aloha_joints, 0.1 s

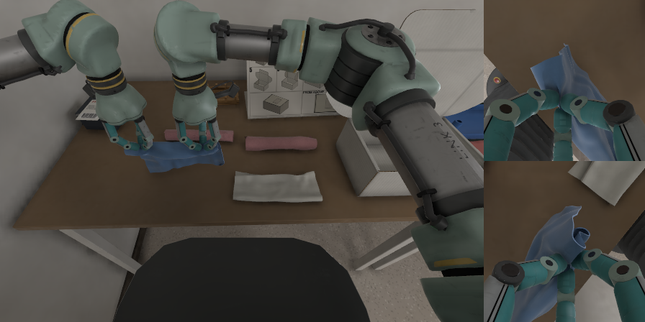R joints 99 -2 -89 81 136 -113 -60, 467 98 166, 0 0 -100, -100 0 0, 5, tips 0 -6 145, 11 8 147, -10 8 147. L joints 100 49 -89 109 -121 118 21, 467 248 166, 0 0 -100, 100 0 0, 4, tips 0 5 145, 10 -8 147, -10 -8 147. Torso joints 303. Base. Head 0 50. Camera 104 2 533, 64 0 -77, 0 -100 0
[1.742, 0.854, -1.553, 1.902, -2.112, 2.052, 0.367, 0.03, 0.000, 0.005, 0.145, 0.010, -0.008, 0.147, -0.010, -0.008, 0.147, 1.735, -0.027, -1.546, 1.422, 2.370, -1.967, -1.046, 0.04, 0.000, -0.006, 0.145, 0.011, 0.008, 0.147, -0.010, 0.008, 0.147, 0.303, 0.000, 0.000, 0.000, 0.001, 0.872]

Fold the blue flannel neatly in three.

[1.834, 0.835, -1.558, 1.852, -2.079, 2.126, 0.304, 0.00, 0.000, 0.002, 0.143, 0.010, -0.005, 0.147, -0.010, -0.005, 0.146, 1.815, -0.036, -1.532, 1.368, 2.471, -2.017, -1.056, 0.00, 0.000, -0.001, 0.143, 0.010, 0.005, 0.146, -0.010, 0.005, 0.146, 0.303, 0.000, 0.000, 0.000, 0.001, 0.872]
